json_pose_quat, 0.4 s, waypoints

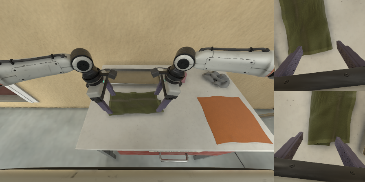R 440 -109 873, 0 18 -98, 100 0 0, 92. L 431 131 873, 0 -18 -98, -100 0 0, 98. Base. Head 0 52. Camera 145 0 1332, 62 0 -79, 0 -100 0
{"right": {"position": [0.440, -0.109, 0.873], "rotation": [0.063, -0.705, -0.703, -0.064], "gripper": 0.092}, "left": {"position": [0.431, 0.131, 0.873], "rotation": [0.062, 0.704, -0.705, 0.064], "gripper": 0.098}, "base": [0.000, 0.000, 0.000], "head": [0.002, 0.907]}

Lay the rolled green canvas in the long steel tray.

{"right": {"position": [0.443, -0.107, 0.819], "gripper": 0.098}, "left": {"position": [0.433, 0.130, 0.819], "gripper": 0.102}, "head": [0.002, 0.908]}
